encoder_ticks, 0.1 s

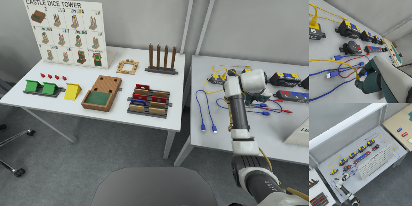R joints 24 22 91 -17 -97 48, 478 -474 851, -14 -13 -98, 49 -87 5, 0, tips 16 36 124, 16 58 126, 7 45 63, -10 43 56, -22 41 51. Torso joints 306. Base. Head -1 51. Camera 98 -4 1395, 57 0 -82, -1 -100 0
2323,2300,3089,1851,949,2590,0,16,36,124,16,58,126,7,45,63,-10,43,56,-22,41,51,306,0,0,2048,2042,2630

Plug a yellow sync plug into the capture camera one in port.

2323,2300,3090,1850,948,2590,0,16,45,122,17,48,123,7,45,63,-10,43,56,-22,41,52,306,2,-46,2060,2042,2630
